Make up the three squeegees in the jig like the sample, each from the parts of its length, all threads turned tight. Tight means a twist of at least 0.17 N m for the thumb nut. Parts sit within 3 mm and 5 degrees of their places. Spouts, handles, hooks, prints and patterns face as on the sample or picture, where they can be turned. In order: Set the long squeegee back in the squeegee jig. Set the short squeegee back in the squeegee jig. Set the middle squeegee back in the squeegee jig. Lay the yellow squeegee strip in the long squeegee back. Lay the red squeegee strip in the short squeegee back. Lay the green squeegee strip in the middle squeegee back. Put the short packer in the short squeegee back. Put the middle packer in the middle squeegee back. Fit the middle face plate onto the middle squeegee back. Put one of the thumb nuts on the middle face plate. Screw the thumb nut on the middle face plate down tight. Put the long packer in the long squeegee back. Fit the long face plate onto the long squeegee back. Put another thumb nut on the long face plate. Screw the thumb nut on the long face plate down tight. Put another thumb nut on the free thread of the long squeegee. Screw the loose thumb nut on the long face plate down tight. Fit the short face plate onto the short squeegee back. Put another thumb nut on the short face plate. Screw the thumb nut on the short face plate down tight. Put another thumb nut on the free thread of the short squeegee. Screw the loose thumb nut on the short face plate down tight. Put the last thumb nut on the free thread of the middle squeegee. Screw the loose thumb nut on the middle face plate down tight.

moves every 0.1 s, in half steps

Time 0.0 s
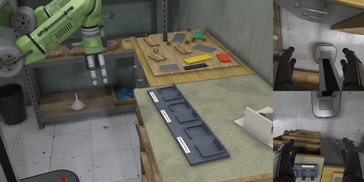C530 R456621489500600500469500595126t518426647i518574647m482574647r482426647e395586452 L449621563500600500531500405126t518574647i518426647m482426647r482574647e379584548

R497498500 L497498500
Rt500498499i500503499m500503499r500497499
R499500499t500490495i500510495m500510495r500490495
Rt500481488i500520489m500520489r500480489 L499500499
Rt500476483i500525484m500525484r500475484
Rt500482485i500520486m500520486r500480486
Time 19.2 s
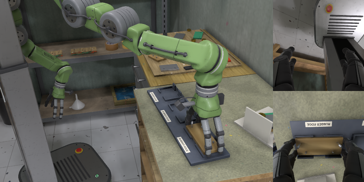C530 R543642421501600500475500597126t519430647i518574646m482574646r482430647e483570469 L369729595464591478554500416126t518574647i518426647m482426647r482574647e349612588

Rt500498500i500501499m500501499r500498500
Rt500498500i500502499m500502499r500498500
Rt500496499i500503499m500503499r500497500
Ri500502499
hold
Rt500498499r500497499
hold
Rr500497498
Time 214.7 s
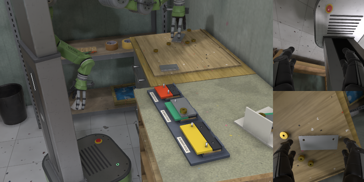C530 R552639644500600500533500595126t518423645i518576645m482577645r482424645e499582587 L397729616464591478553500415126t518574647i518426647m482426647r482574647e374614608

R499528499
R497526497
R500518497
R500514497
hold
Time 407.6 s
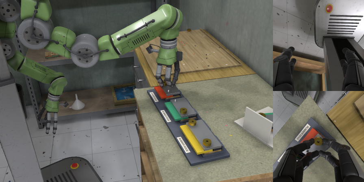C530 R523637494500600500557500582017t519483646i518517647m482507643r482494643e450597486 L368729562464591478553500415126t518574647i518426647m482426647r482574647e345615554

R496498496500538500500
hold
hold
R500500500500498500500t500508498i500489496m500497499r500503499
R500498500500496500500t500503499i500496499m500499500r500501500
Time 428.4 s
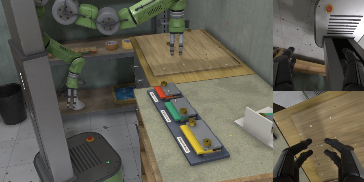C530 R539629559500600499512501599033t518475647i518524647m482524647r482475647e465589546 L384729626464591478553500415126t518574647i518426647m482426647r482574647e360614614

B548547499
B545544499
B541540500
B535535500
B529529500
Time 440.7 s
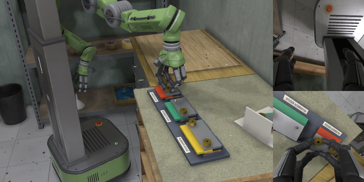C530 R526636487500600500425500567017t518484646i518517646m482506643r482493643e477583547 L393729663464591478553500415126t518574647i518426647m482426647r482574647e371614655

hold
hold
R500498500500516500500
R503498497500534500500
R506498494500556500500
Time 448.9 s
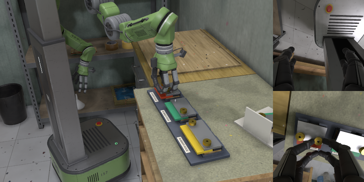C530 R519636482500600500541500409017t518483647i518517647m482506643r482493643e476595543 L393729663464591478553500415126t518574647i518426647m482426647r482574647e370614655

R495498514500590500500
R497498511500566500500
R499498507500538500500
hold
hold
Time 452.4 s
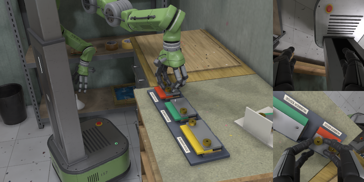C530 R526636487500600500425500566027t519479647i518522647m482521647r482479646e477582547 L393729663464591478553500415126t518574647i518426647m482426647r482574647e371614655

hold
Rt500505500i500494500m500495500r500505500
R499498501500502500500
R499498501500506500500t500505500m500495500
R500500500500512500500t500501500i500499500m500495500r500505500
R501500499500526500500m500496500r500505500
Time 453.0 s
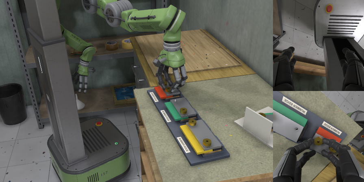C530 R526636487500600500429500571020t519482647i518518647m482515647r482485647e478582547 L393729663464591478553500415126t518574647i518426647m482426647r482574647e371614655

R504498496500544500500t500504499i500494498m500496499r500503499
R505498491500574500500t500508497i500489496m500493497r500507497
R504498487500598500500t500512496i500484494m500489495r500510495
R501498484500610500500
R500498483500614500500t500511496i500484494m500493497r500506497
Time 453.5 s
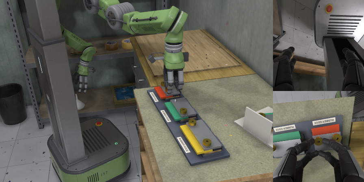C530 R527636484500600500498500600017t519484647i518517647m482506643r482493643e479584544 L393729663464591478553500415126t518574647i518426647m482426647r482574647e371614655

R495498485500614500500
R493498485500614500500m500496498
R488498486500614500500
R486498489500614500500
R486498492500612500500
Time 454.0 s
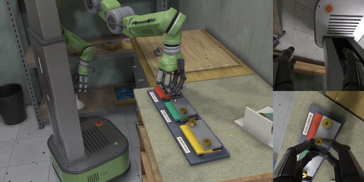C530 R525636480500600501584499554017t519484647i518517647m482506643r482493643e480587541 L393729663464591478553500415126t518574647i518426647m482426647r482574647e371614655

R483498495500614500500
R483498498500614500500
R480498500500614500500
R482498505500612500500
R482498508501614501500
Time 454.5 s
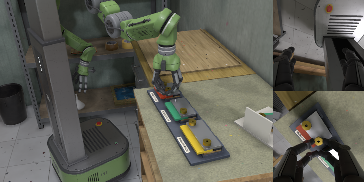C530 R521636480501600500590499457017t519484647i518517647m482506643r482493643e478592541 L393729663464591478553500415126t518574647i518426647m482426647r482574647e371614655

R485498510501612501500e494510506
R488498513500614500500e495512509
R490498516500614500500e493514510
R492498517500610500500
R495498514500590500500
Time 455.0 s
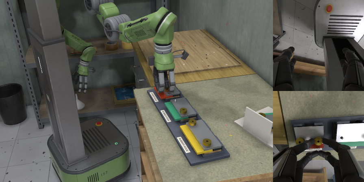C530 R518636484501600500514500401017t519484647i518517647m482506643r482493643e476596544 L393729663464591478553500415126t518574647i518426647m482426647r482574647e370614655

R497498511500566500500
R499498507501536501500
R497498503501514501500
R499498501500502500500
hold
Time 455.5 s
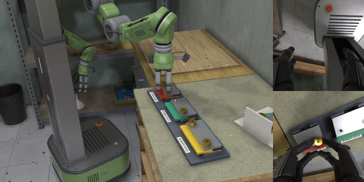C530 R518636485500600500491500400017t519484647i518517647m482506643r482493643e476597544 L393729663464591478553500415126t518574647i518426647m482426647r482574647e370614655

hold
R497498500500498500500t500508497i500488496m500497499r500503499
R497498500500496500500t500503499i500496499m500499500r500501500
R497498500500492500500t500499500i500501500m500501500r500499500
R499496499500486500500t500499500m500501500r500499500
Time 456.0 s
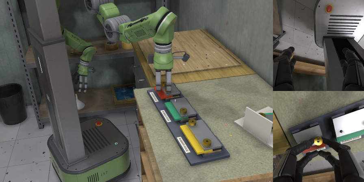C530 R518636484500600500495500400020t519482647i518518647m482507644r482492643e476597544 L393729663464591478553500415126t518574647i518426647m482426647r482574647e370614655

R498496496500470500500t500498500i500502500m500502500r500498500
R500494494500452500500t500498500i500502500m500503500r500497500
R501496490500424500500t500496500i500504500m500507501r500493501
R504496487499402499500t500497500i500502500m500510502r500491502
R507498487499392499500t500499499m500510502r500491502
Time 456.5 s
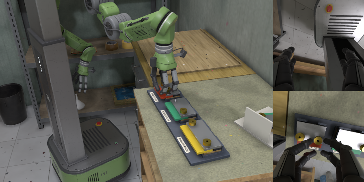C530 R518636482500600500546500411027t519478647i518521647m482513644r482486644e476594543 L393729663464591478553500415126t518574647i518426647m482426647r482574647e370614655

R510498490500388500500m500508502r500493502
R513498493500388500500
R514498494500388500500m500503501r500497501
R516498498500388500500
R516498501499388499500
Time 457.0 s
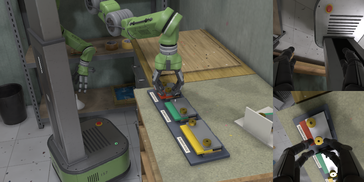C530 R522636480500600500600500501026t519479646i518521647m482521646r482479646e478590541 L393729663464591478553500415126t518574647i518426647m482426647r482574647e370614655

R516496504499388499500
R514498508500388500500e506478503 Le500498500
R514498511500388500500
R512498514500388500500
R507498515499388499500
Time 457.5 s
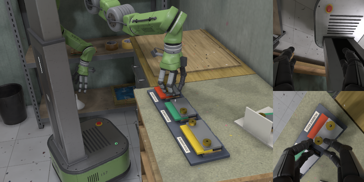C530 R526635482500600500553500585026t519479646i518521647m482521646r482479646e480585542 L393729663464591478553500415126t518574647i518426647m482426647r482574647e370614655

R506498517500388500500
R502500518500388500500
R499498518500388500500
R495500520500390500500
R493500516500392500500
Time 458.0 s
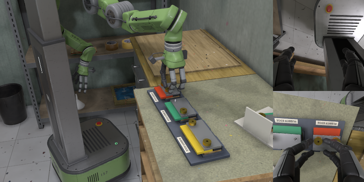C530 R526636486500600500458500591026t519479646i518521647m482521646r482479646e479583545 L393729663464591478553500415126t518574647i518426647m482426647r482574647e370614655

R493502513500410500500
R493502510500434500500
R494500506499464499500
hold
R499498501500498500500
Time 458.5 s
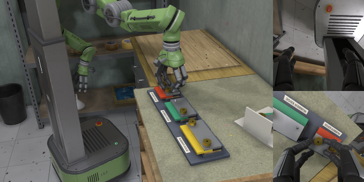C530 R525636487500600500425501567026t519479646i518521647m482521646r482479646e477582547 L393729663464591478553500415126t518574647i518426647m482426647r482574647e370614655

hold
hold
Rt500502500i500496499m500497500r500502500
R499498501500502500500t500508500i500494499m500495500r500504500
R499498501500506500500t500504500
R500500500500512500500t500504500i500495500m500495500r500504500
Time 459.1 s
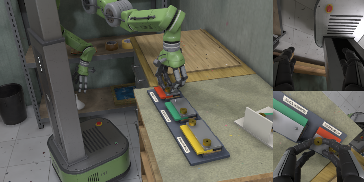C530 R525636487500600500427500568020t519482647i518518647m482517647r482482646e477582547 L393729663464591478553500415126t518574647i518426647m482426647r482574647e370614655

R501500499500526500500t500499500i500501500m500495500r500504500
R503498497500544500500i500501500r500504500
R505498491500574500500r500504500e507500490
R505498486500598500500t500505498i500494498m500497498r500503499
R501498484500610500500t500509497i500488496m500492496r500507497
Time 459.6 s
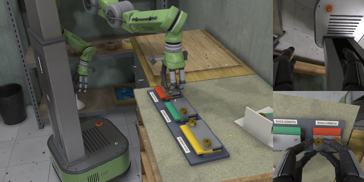C530 R527636485500600500478500598020t519482646i518519647m482511646r482487646e479582545 L393729663464591478553500415126t518574647i518426647m482426647r482574647e370614655

R500498483500614500500t500511496i500483494m500489495r500510495
R495498485500614500500
R494498486499612499500
R491498486499612499500
R487498488500612500500
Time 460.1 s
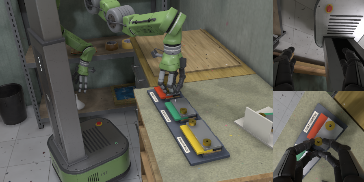C530 R525636481501600500571500570017t519484646i518517646m482505643r482493643e480586542 L393729663464591478553500415126t518574647i518426647m482426647r482574647e370614655

R484498490501614501500
R483498492500614500500
R482500496500614500500
R480498500500614500500
R480498503500614500500
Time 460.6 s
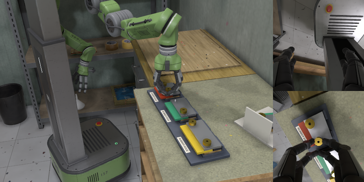C530 R521636480501600500597499476017t519484646i518517646m482505643r482493643e478590541 L393729663464591478553500415126t518574647i518426647m482426647r482574647e370614655

R483500506500612500500
R483498509501614501500
R485498513501614501500
R488500516500614500500e495514509
R490500516500610500500e495512511
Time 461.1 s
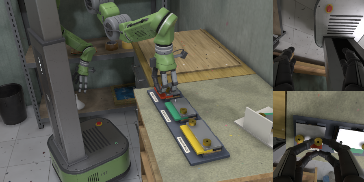C530 R518637483501600500531500405017t519483646i518517646m482505643r482493643e476595543 L393729663464591478553500415126t518574647i518426647m482426647r482574647e370614655

R493498516500590500500
R496498513501566501500
R497500506501536501500
R497500503500514500500
hold
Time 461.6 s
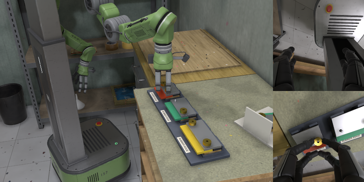C530 R518636484500600500490500400017t519483646i518516646m482505643r482493643e476597544 L393729663464591478553500415126t518574647i518426647m482426647r482574647e370614655

hold
R499500501500496500500t500507498i500489496m500497499r500503499
R499500501500494500500t500502499i500496499m500499500r500501500
R497498500500490500500t500499500i500501500m500501500r500499500
R497498500500486500500t500499500i500501500m500501500r500499500
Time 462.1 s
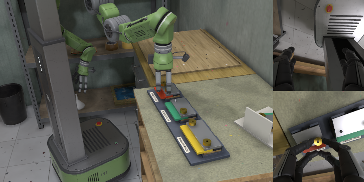C530 R518636484500600500495500400020t519481646i518518647m482506643r482492644e476597544 L393729663464591478553500415126t518574647i518426647m482426647r482574647e370614655

R497496497500470500500t500498500i500502500m500502500r500498500
R500494494500452500500t500498500i500502500m500503500r500497500
R501494490500424500500t500497500i500503500m500503500r500497500
R504496487500402500500m500503500
R508496486499390499500t500500499
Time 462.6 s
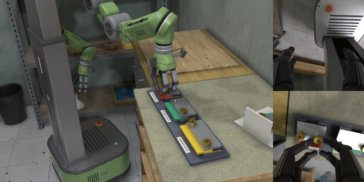C530 R518636482500600501554500416027t519478647i518521647m482510643r482488644e476594543 L393729663464591478553500415126t518574647i518426647m482426647r482574647e370614655

R511498488499388499500t500501500m500507502r500495502
R513498493499388499500m500509502r500493502
R514498497500390500500m500509503r500492503
R516496498500388500500m500506502
R516498501500388500500m500504501r500496501
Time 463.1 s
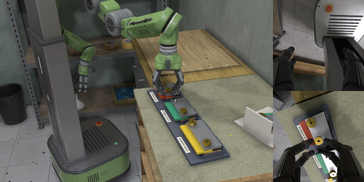C530 R522636480500600501600500500026t519479647i518521647m482519646r482481647e478589541 L393729663464591478553500415126t518574647i518426647m482426647r482574647e370614655

R516498504499388499500
R516498507499388499500t499499500e506478506 Le500498500
R513498510499388499500
R512498514500388500500
R509498517500388500500
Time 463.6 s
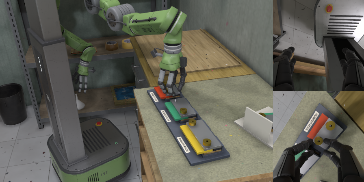C530 R526636482500600501554499584027t518478647i518521647m482521646r482479647e480585542 L393729663464591478553500415126t518574647i518426647m482426647r482574647e370614655

R506498517499388499500
R502498518499388499500
R499498518500388500500
R495500517500388500500
R492502517500392500500
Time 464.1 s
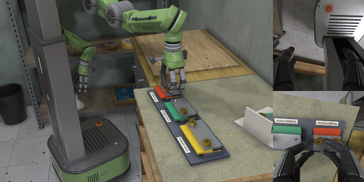C530 R526636486500600500458500591027t518478647i518521647m482521646r482479647e479582545 L393729663464591478553500415126t518574647i518426647m482426647r482574647e370614655

R492502514499410499500
R493502510500434500500
R494500506500464500500
R497498503500486500500
hold
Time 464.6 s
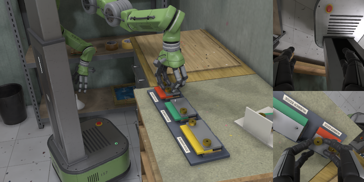C530 R525636487500600500425500566027t518478647i518521647m482521646r482479647e477581547 L393729663464591478553500415126t518574647i518426647m482426647r482574647e370614655

hold
Rt500503500i500497500m500498501r500503500
R500498500500502500500t500505500i500494500m500496501r500505500
R500498500500506500500m500496500
R500498500500510500500t500505500i500494500m500494500r500505500
R501498499500526500500t501500500i500499500m500494500r500505500
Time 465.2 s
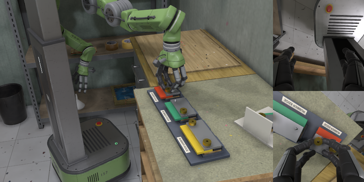C530 R526636487500600500429500571020t518482647i518518648m482516647r482484647e477581547 L393729663464591478553500415126t518574647i518426647m482426647r482574647e370614655

R504500496500546500500t500502499i500496498m500497499r500502499
R505500491500574500500t500506497i500491496m500494497r500506497
R505498489500598500500t500510496i500486494m500491495r500510495
R504498484500610500500i500485495m500490496r500510496e507504487
R500498483500612500500t500510497m500493497
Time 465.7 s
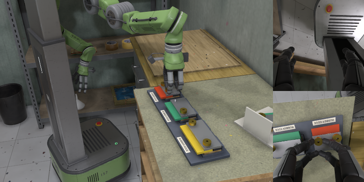C530 R527637484500600501498499600017t518483646i518517647m482507643r482493643e479583544 L393729663464591478553500415126t518574647i518426647m482426647r482574647e370614655

R495496485500614500500t500509497i500485495
R493496485499614501500
R490498485499614501500
R487498488500614500500
R484498490500612500500
